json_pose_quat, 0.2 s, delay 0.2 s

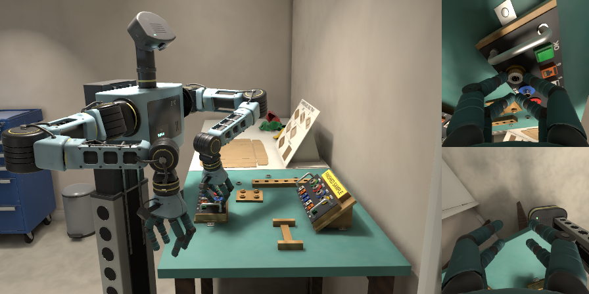R 364 -390 111, 0 0 -100, -99 11 0, 38, tips 18 -27 131, 19 27 131, -19 26 131, -19 -26 131. L 297 26 56, 2 32 -95, -100 5 0, 19, tips 18 18 131, 19 -18 131, -19 -7 127, -19 7 127. Base. Camera 819 -1061 561, -41 87 -26, 91 42 -3
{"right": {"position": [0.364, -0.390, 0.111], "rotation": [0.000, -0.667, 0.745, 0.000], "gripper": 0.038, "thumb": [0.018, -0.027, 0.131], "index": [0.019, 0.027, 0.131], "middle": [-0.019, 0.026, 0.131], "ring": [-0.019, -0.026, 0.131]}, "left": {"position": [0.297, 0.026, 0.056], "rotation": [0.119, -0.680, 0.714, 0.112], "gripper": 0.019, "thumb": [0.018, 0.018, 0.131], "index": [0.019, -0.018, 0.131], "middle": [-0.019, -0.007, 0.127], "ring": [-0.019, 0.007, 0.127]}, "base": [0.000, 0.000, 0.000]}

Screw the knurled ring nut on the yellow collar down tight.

{"right": {"index": [0.019, 0.028, 0.131], "middle": [-0.019, 0.027, 0.131]}, "left": {"position": [0.311, 0.017, 0.056], "rotation": [0.162, -0.242, 0.956, 0.039], "gripper": 0.004, "thumb": [0.018, 0.010, 0.129], "index": [0.019, -0.005, 0.127], "ring": [-0.019, 0.008, 0.127]}}
